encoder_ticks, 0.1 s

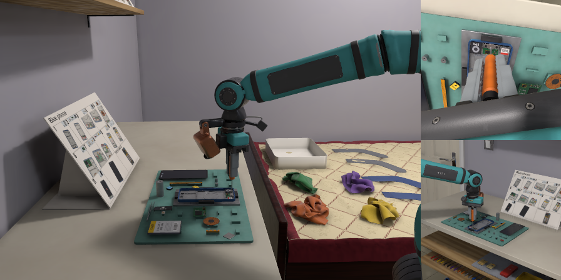R joints 17 -6 114 0 72 -43, 559 -150 891, 0 0 -100, -44 90 0, 15. Base. Camera 538 821 1274, 8 -95 -29, -100 -8 -1
2238,1976,3340,2047,2871,1561,15,0,0,2048

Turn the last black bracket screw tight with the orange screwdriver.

2243,1977,3339,2049,2872,1169,0,0,0,2048
